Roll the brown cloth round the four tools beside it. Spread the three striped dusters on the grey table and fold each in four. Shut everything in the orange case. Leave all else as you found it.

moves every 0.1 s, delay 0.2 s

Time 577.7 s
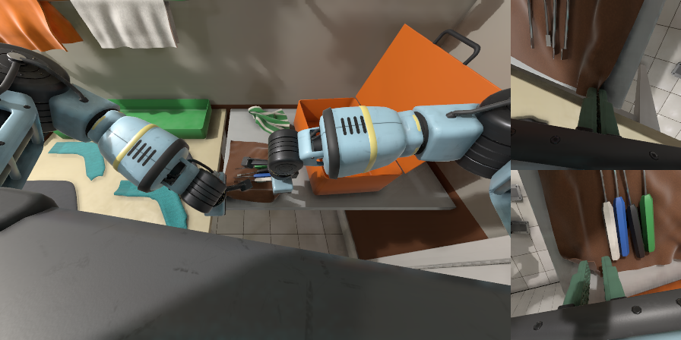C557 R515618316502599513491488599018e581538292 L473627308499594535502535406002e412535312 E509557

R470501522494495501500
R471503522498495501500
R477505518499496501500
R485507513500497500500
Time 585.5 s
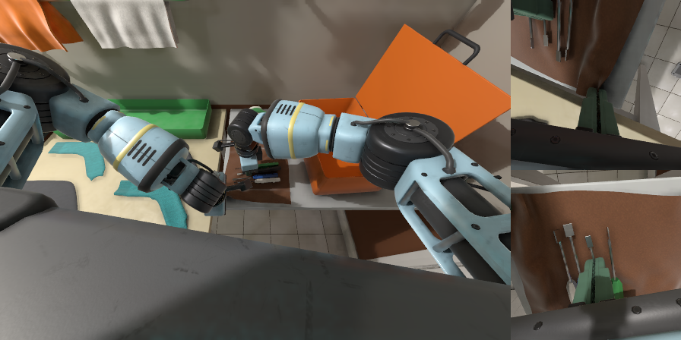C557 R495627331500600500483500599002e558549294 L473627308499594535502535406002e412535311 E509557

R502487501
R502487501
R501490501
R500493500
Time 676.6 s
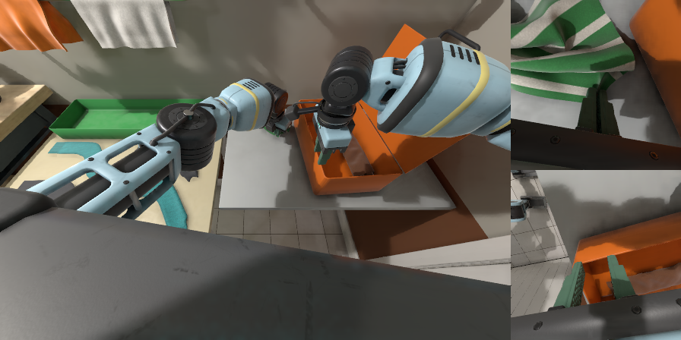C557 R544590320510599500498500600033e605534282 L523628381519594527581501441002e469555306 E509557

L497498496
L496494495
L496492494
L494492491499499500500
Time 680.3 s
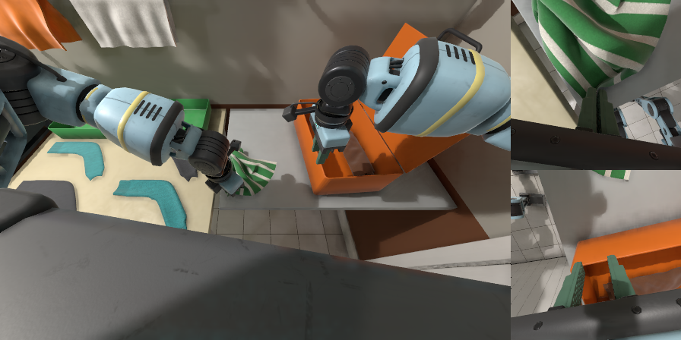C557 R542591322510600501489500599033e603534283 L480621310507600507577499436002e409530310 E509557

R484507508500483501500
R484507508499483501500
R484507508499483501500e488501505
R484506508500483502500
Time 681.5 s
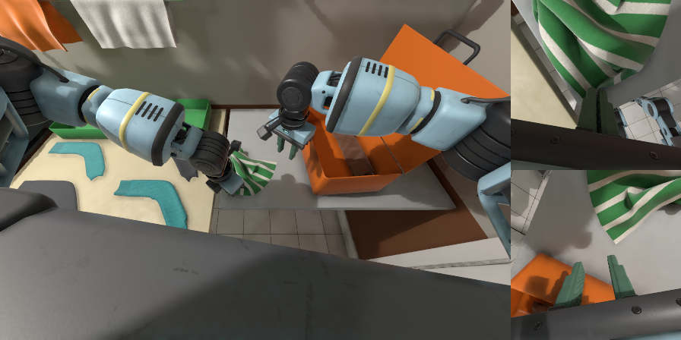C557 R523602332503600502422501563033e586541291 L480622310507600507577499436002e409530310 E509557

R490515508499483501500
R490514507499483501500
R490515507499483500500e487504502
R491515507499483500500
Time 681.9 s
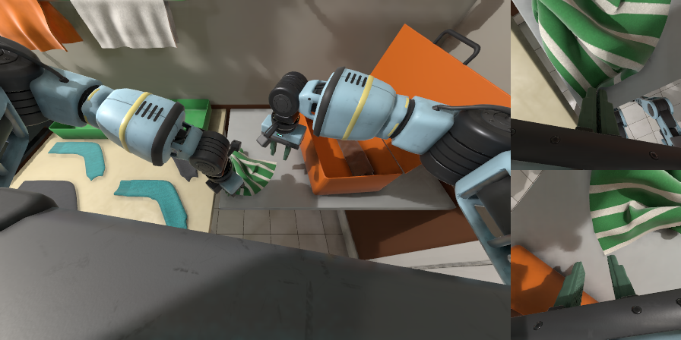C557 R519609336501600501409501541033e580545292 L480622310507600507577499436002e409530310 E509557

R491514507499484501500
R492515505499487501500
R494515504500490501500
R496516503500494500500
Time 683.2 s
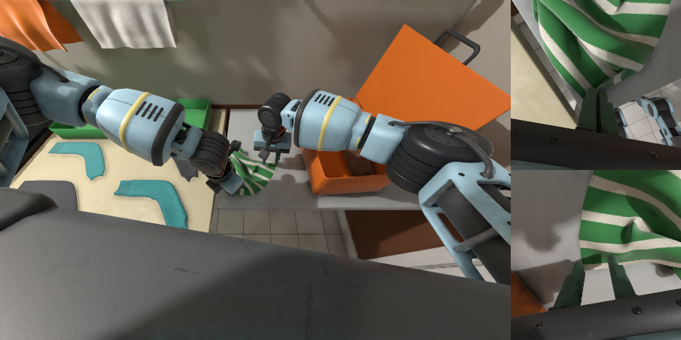C557 R514622340500600500401500513033e572553292 L480622310507600507577499436002e409530310 E509557

R501508502501505500500
R501508502500505500500
R500507502500505500500
R500504501
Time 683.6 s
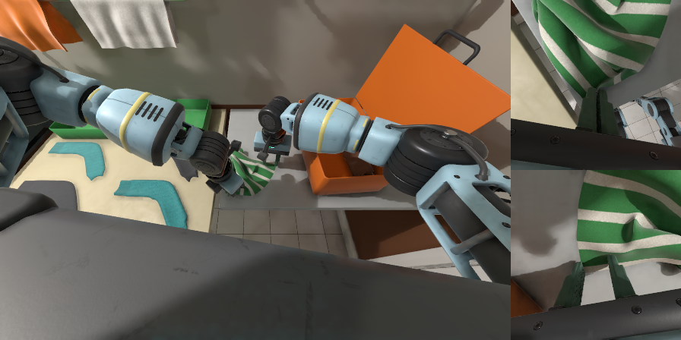C557 R514626340500600500402500521033e571555292 L480622310507600507577499436002e409530310 E509557

hold
hold
hold
hold
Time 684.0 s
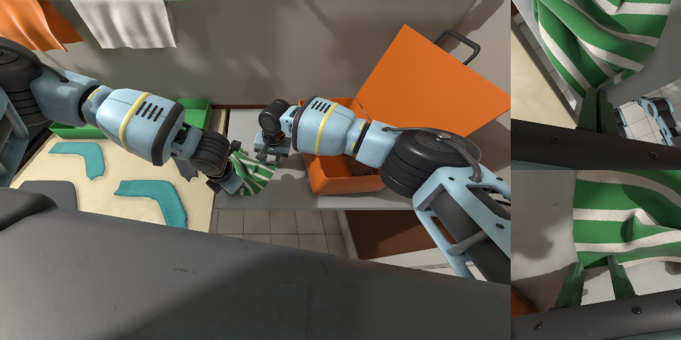C557 R514627341500600500403500524033e571555292 L480622310507600507577499436002e409530310 E509557

R500502500
R500503500
R500503500
R500503500
R500504500
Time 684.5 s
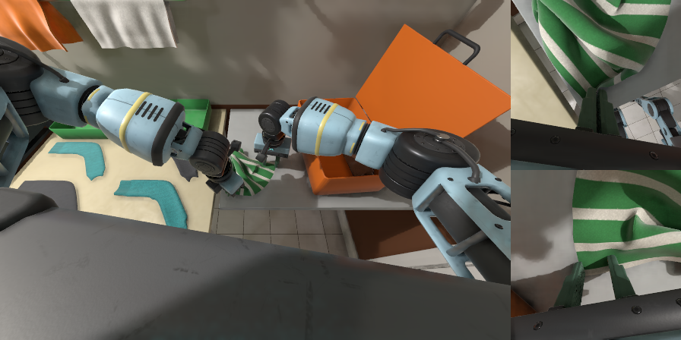C557 R514628341500600501403500524033e571556292 L480622310507600507577499436002e409530310 E509557

R500504500500500500493
hold
R501503499
R501503499
R501503500499500500496
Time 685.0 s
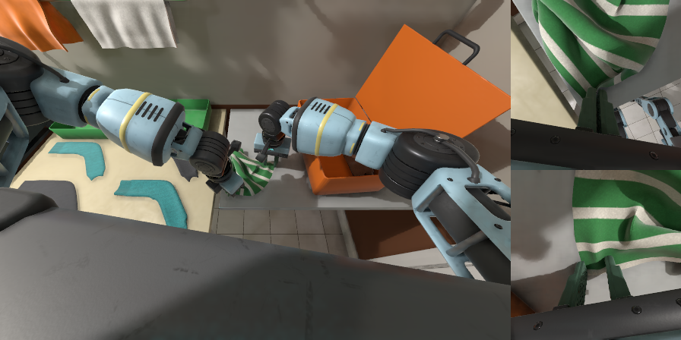C557 R514628341500600501403499524026e571556292 L480622310507600507577499436002e409530310 E509557

hold
hold
hold
R501504499500500499495
hold
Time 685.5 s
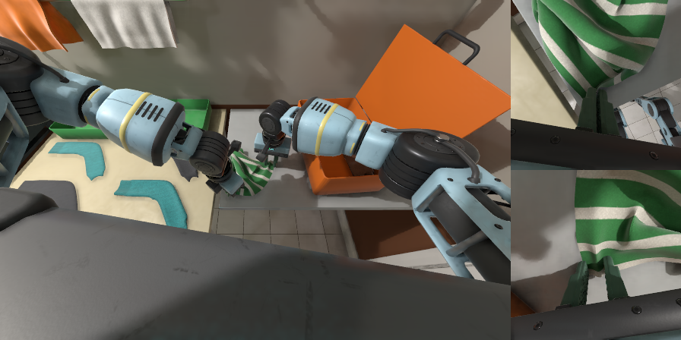C557 R514628341499600500403499524022e571556292 L480622310507600507577499436002e409530310 E509557

R501503499
hold
R501503499500500500495
hold
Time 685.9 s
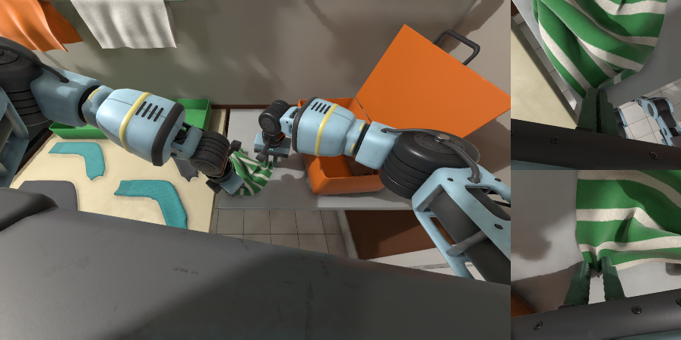C557 R514628341500600501403500524017e571556292 L480622310507600507577499436002e409530310 E509557

hold
R501504500
R501504500499500499497
R501503499499500499497
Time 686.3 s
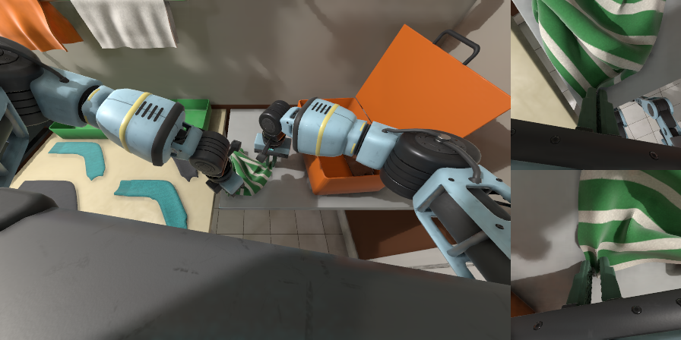C557 R514628341499600501403499523013e571556292 L480622310507600507577499436002e409530310 E509557

hold
hold
R501504499500501500497
hold
R501503500499500500504
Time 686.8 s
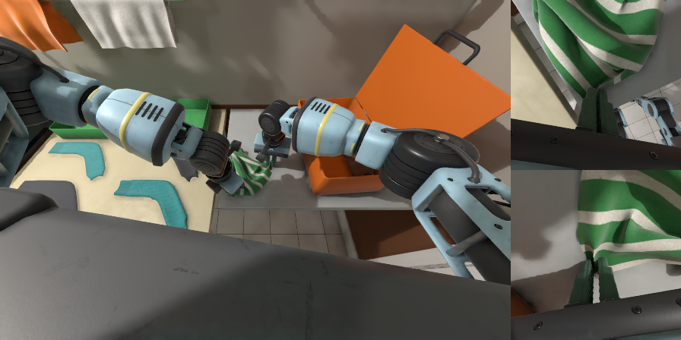C557 R514628341500600501403500524004e571556292 L480622310507600507577499436002e409530310 E509557

hold
R501504499500500500495
hold
hold
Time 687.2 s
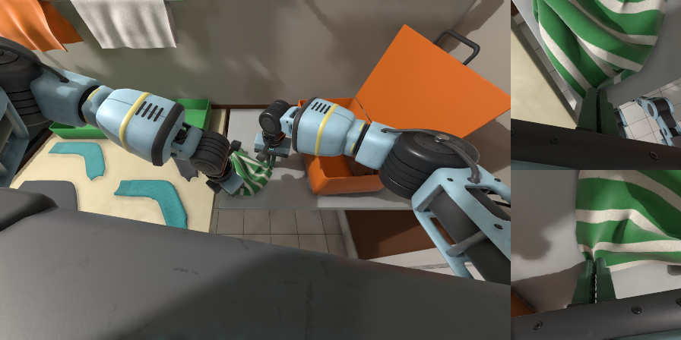C557 R514628341500600500403499524004e571556292 L480622310507600507577499436002e409530310 E509557

R500503500
hold
hold
hold
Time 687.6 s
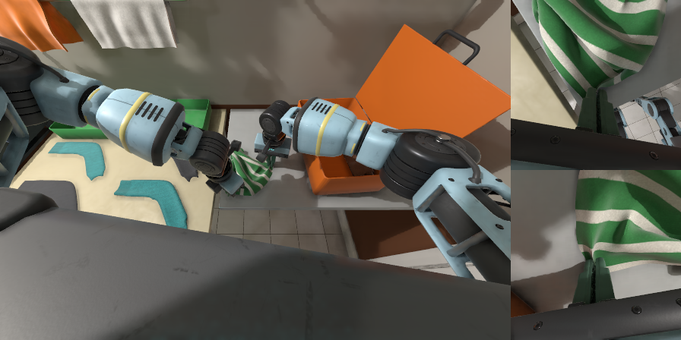C557 R514628341500600501403499524003e571556292 L480622310507600507577499436002e409530310 E509557

hold
R501501499 L500499501500501500500
R501498499499502500500 L500496502500502500500
R502493500499504499500 L500492504500502500500
R502487501500505499500 L500489505500502500500
R502483500500507500500 L499487506500504501500
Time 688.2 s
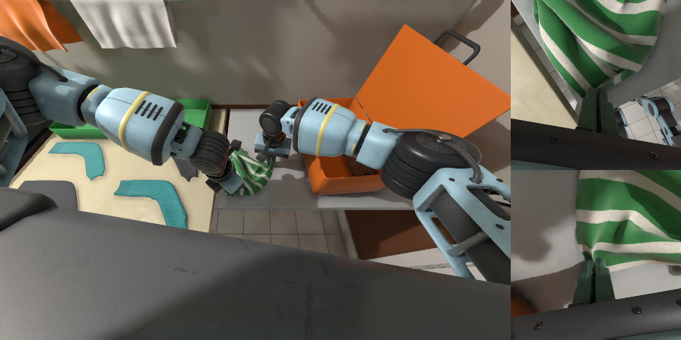C557 R515627341500600500403500526003e571555292 L480621311507600507576499435002e408529310 E509557

R504481501500508500500 L499486508501505501500
R505480502501510501500 L499483511501506501500
R506478504501513501500 L499480514501508502500
R507476505501514501500 L498479516501509502500
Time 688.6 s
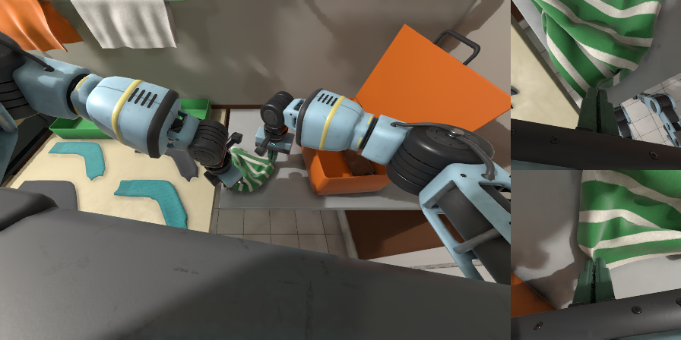C557 R516620341500600500407500536003e574552292 L480615314506600508572501430002e407525309 E509557

R507475505502515501500 L498478517501510503500
R508474505503516501500e511486500 L498477518502511503500
R508474505503516502500e511484500 L498477518502511503500
R508474505502516502500 L498477518501510503500
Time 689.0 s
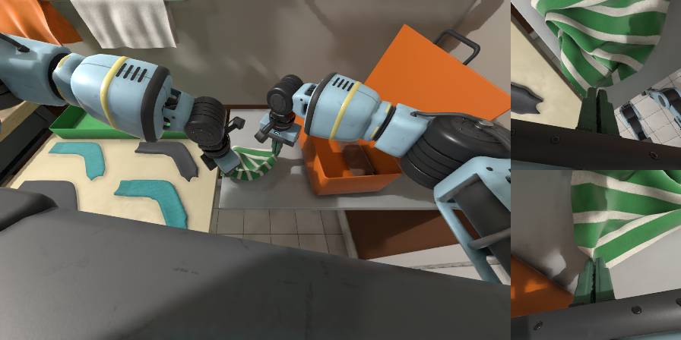C557 R519609343499600503417497555003e579546292 L479606321504600508561504421002e406520308 E509557

R508474506502516502500 L498477518501510503500e501486497
R508475506502515501500 L498478518502510503500
R507475505502515501500 L498477518502510503500
R505476504503516502500 L498478517502510502500
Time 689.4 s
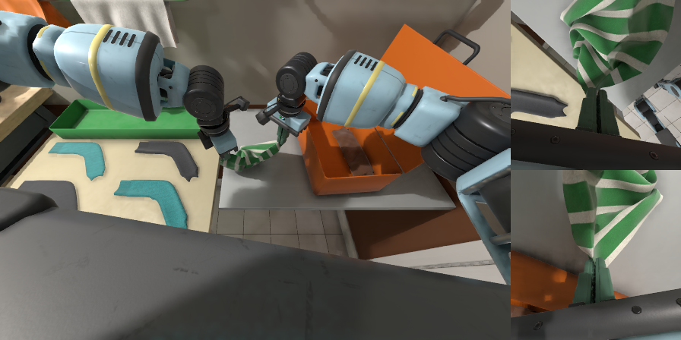C557 R523598346497600507433493573003e582541292 L478596329502599510548508412002e407515307 E509557

R505475505504516502500 L499476517503510502500
R504475505503515502500 L499477516504510503500
R504474505503515502500 L499476515504511503500
R503476504503515501500 L498477515503510502500e501489496
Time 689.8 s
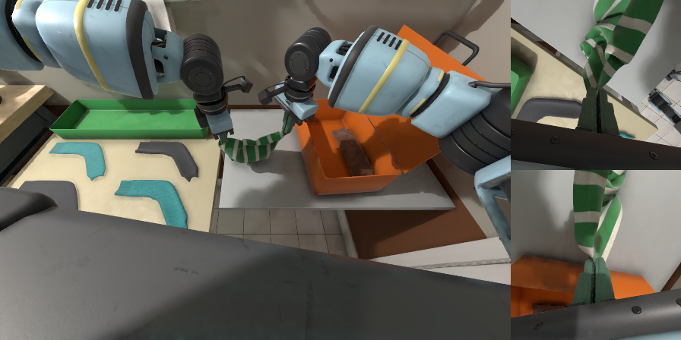C557 R525587348497599513452487587003e585536291 L477586337500599514533513407002e407511306 E509557

R503475505504516501500e502485499 L498476516503510502500e501489496
R503476505504516502500e502484498 L499476516504510502500e501490496
R503474505504515502500 L499475516504510502500
R503477504503514502500 L499478515504510502500
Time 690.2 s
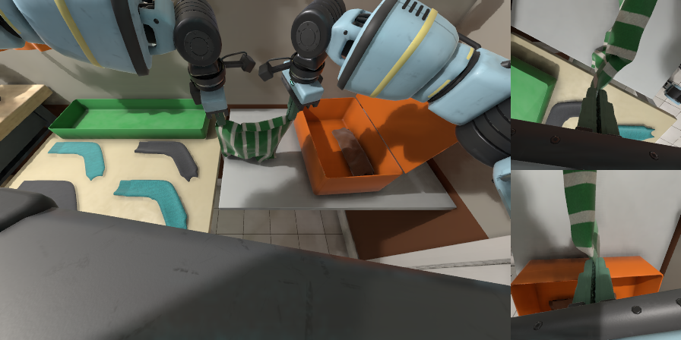C557 R526576349498598518474482595003e586529290 L476575343499598519518519403002e407506304 E509557

R503480504503513502500 L499481513503509502500
R503484503502510501500 L499485510502506502500
R502490502502506500500 L500490507502504501500
R500495501501503500500 L500495503
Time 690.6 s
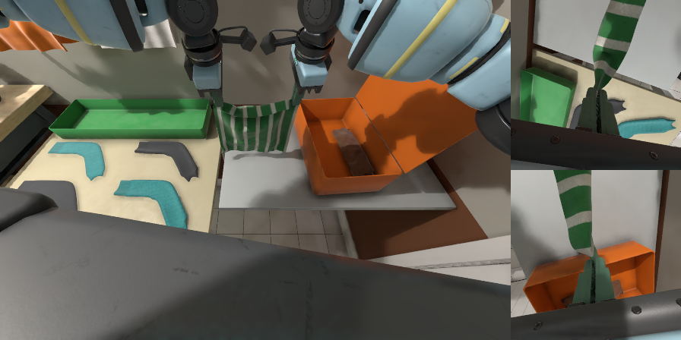C557 R527566351499597523494477597003e586525290 L476566349499597524504524403002e408504303 E509557

hold
hold
hold
hold
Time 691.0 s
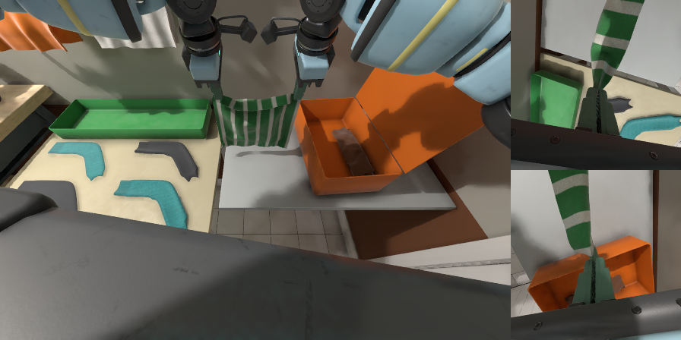C557 R528565352500597524498476597003e585524290 L476564351500597525501525403002e408504303 E509557

hold
hold
hold
hold
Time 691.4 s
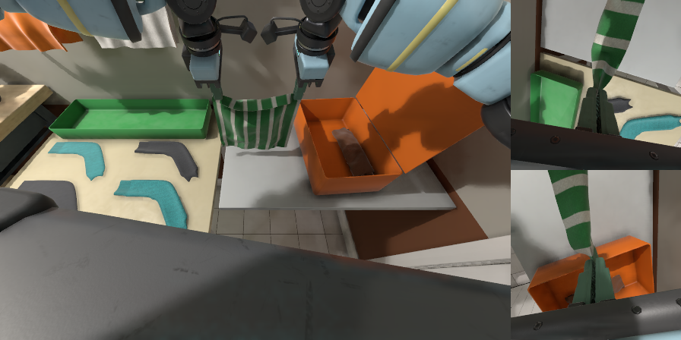C557 R528565352500597524497476597003e585524290 L476564351500597525501525403002e408504303 E509557

hold
hold
hold
hold
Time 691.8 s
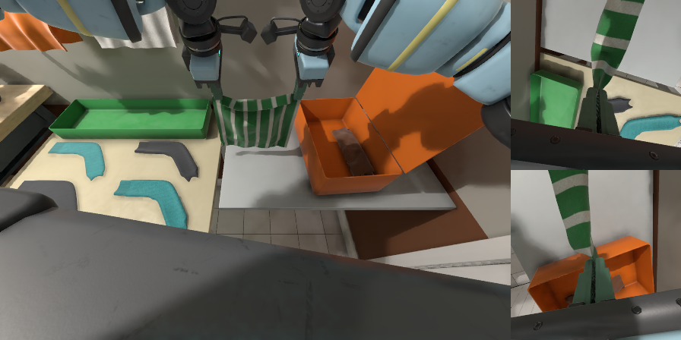C557 R528565352500597524497476597003e585524290 L476564351500597525501525403002e408504303 E509557

hold
hold
hold
hold
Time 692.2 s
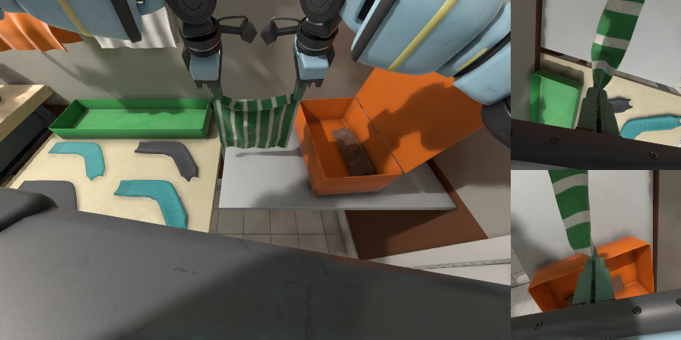C557 R528565352500597524497476597003e585524290 L476564351500597525501525403002e408504303 E509557

hold
hold
R501500505500501500500 L500500506
R501501511501501500500 L500501512
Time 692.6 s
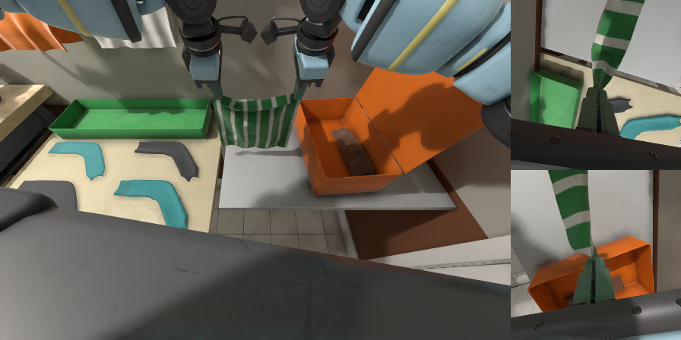C557 R528565352500597524497476597003e585524290 L476564351500597525501525403002e408504303 E509557

R500503520501501499500 L499502520501500500500
R500503527502501498500 L499503527502500500500e510503505
R501503531502501498500 L499503532502500500500
R502503532503501498500 L500503534502500500500
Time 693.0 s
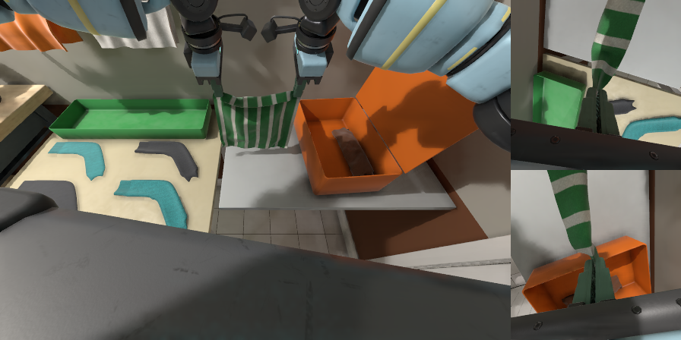C557 R528565358501597525499475597003e580525292 L476565357499597526502526403002e411505305 E509557

R501505532 L500504533502500500500
R501506528502500498500 L500506528502500500500
R500510519502500498500 L499510519502500500500
R500514511502501499500 L499513511
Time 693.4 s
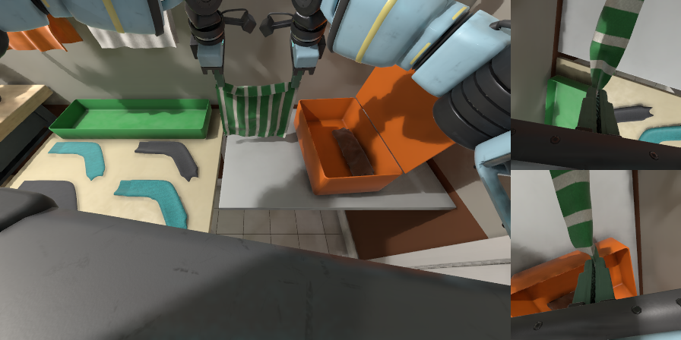C557 R528567372504596528499472596003e567526294 L475567371499596528502528404002e417509308 E509557

R501517503 L500517503e500505501
R501519498 L501519497e498505501
R500520492499500500500 L501519491e495504500
R500519487498500500500 L500520487498500499500
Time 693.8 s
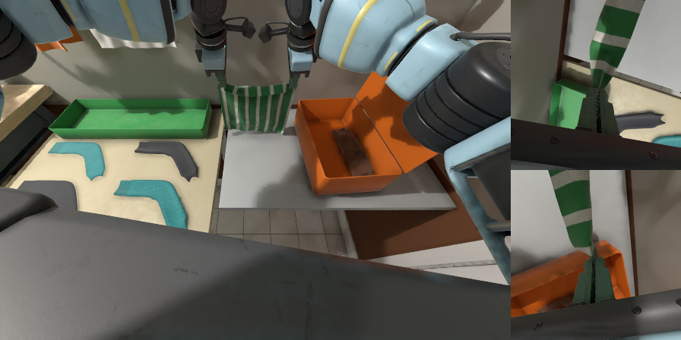C557 R529573376505595530499470595003e566529294 L475573375499596529502529404002e418512309 E509557

R500520482497500500500e517507499 L500521483496500500500
R501520480496500500500 L500520479496500500500
R500520478495500500500 L500520477496500500500
R500520477495500500500 L500521477495500500500
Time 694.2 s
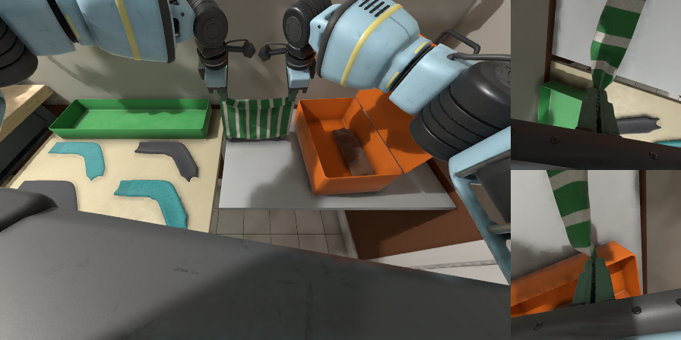C557 R529582369506596527499473596003e573533294 L476582369499597526502526403002e415515309 E509557

R500520477495500500500 L500521477495500500500
R501520478495500500500 L500520477495500500500
R501520478495500500500 L500520477495500500500e496504500
R501520477496500500500 L501520477495501500500e497504500
